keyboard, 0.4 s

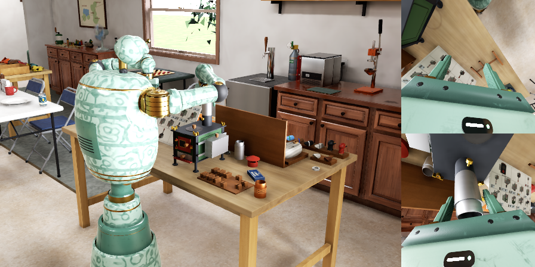R 34 548 2223, 8 91 42, -98 0 18, 66. L -291 542 2285, 0 100 0, -98 1 19, 76. Base. Camera 872, 0 31 95, 100 0 0

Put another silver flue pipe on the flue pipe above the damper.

R> a1 r15 s7
